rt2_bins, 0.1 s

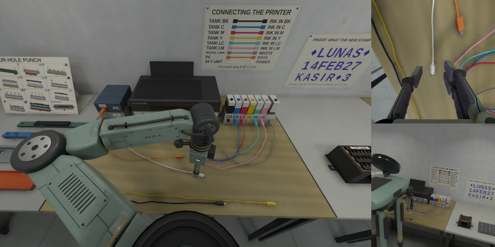R 515 -46 57, 0 0 -100, 96 -26 0, 46. Base. Head 0 45. Camera 237 0 570, 71 0 -71, 0 -100 0

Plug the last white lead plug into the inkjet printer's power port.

0 128 128 121 128 128 128 219 128 128 128 128 128
